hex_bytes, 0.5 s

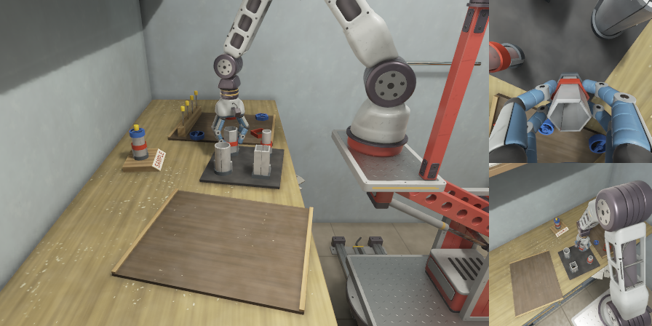R -45 467 1033, 1 100 -1, -93 1 -36, 35, tips 19 -26 146, 18 25 145, -18 25 145, -18 -26 145. Base. Camera 531, 0 48 88, 100 -1 0

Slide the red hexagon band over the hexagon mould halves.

8057FB778800800800B2D8047638257FA8CF8318008C98307F371683E800800800
